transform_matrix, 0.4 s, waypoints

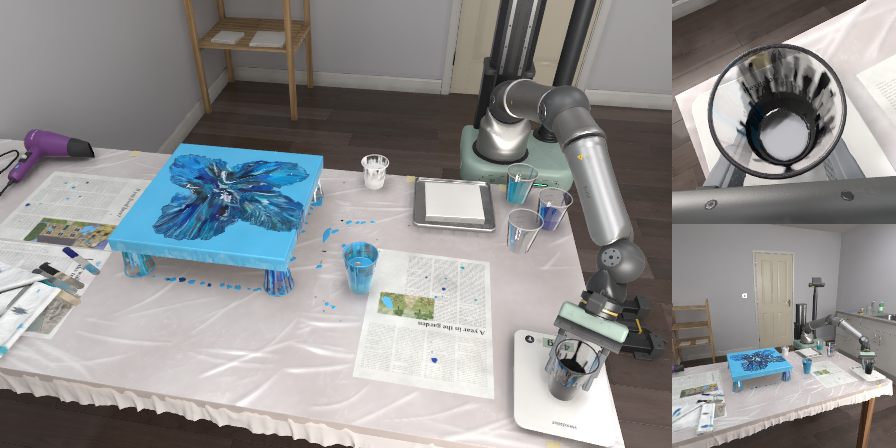R 848 73 56, 58 -27 -76, -42 -91 0, 56. Base. Camera 1460 -231 883, -75 -15 -65, -18 98 -1
matrix: 0.692 -0.424 0.584 0.848 -0.324 -0.905 -0.274 0.073 0.645 0.001 -0.764 0.056; gripper: 0.056
base: 0.000 0.000 0.000

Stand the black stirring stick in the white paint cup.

matrix: 0.692 -0.427 0.582 0.846 -0.326 -0.904 -0.276 0.074 0.644 0.001 -0.765 0.057; gripper: 0.080
